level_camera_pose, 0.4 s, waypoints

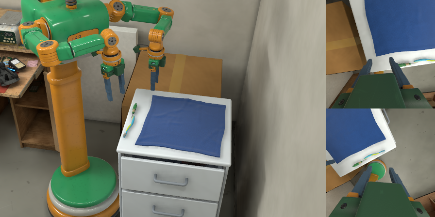R -132 910 1234, 8 100 -4, -66 2 -75, 51. L 10 1002 1443, 0 100 0, -22 0 -98, 51. Camera 1085, 3 62 79, 100 -5 0
R467728558508600496434502425051 L502751611500600500478500402051

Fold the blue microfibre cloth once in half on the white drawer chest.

R477742549523597492458503409036 L503751611500600500480500402036
